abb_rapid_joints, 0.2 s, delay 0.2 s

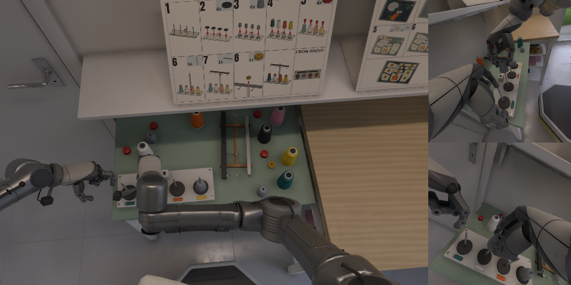R joints 36 1 -73 96 -3 -89 90, 489 189 906, 0 20 -98, 100 -1 0, 25, tips 15 29 134, 26 70 136, 7 71 135, -11 47 60. L joints 29 78 -57 113 107 -38 -29, 456 322 904, -28 -20 -94, -58 82 0, 39, tips 13 -13 128, 16 -89 129, 7 -47 80, -11 -44 71. Torso joints 848. Base. Camera 151 -5 1884, 41 -3 -91, -8 -100 0
T_ROB_R: MoveAbsJ [35.8,0.5,-72.7,96.0,-3.0,-89.0,89.7], vmax, fine, tool0;
T_ROB_R: g_MoveTo 24.9;
T_ROB_R: Set_thumb [15.1,29.4,133.8];
T_ROB_R: Set_index [25.8,70.1,135.5];
T_ROB_R: Set_middle [6.9,70.9,135.3];
T_ROB_R: Set_ring [-10.6,47.0,60.3];
T_ROB_L: MoveAbsJ [28.8,77.9,-56.9,113.5,107.2,-38.1,-28.8], vmax, fine, tool0;
T_ROB_L: g_MoveTo 38.8;
T_ROB_L: Set_thumb [12.9,-12.7,128.0];
T_ROB_L: Set_index [16.4,-88.6,129.3];
T_ROB_L: Set_middle [7.1,-46.9,79.7];
T_ROB_L: Set_ring [-10.7,-43.7,71.1];
Set_torso [848.2];
Set_base [0.0,0.0,0.0];

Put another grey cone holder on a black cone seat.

T_ROB_R: MoveAbsJ [35.1,0.4,-73.8,94.0,-4.4,-87.4,90.3], vmax, fine, tool0;
T_ROB_R: g_MoveTo 9.9;
T_ROB_R: Set_thumb [15.9,45.4,129.2];
T_ROB_R: Set_index [24.3,61.5,133.1];
T_ROB_R: Set_middle [6.3,64.0,132.0];
T_ROB_R: Set_ring [-10.6,47.0,60.2];
T_ROB_L: g_MoveTo 39.3;
T_ROB_L: Set_thumb [13.5,-12.3,127.6];
T_ROB_L: Set_index [16.5,-88.0,129.6];
T_ROB_L: Set_middle [7.2,-46.9,79.8];
T_ROB_L: Set_ring [-10.7,-44.0,70.7];
